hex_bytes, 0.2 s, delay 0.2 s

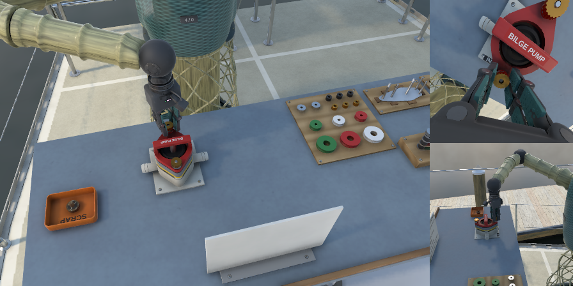R -136 755 666, 0 100 0, -86 0 -51, 25. Base. Camera 879, 0 78 62, 100 0 0

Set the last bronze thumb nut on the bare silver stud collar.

8008008008187EFCFAFD2800800800
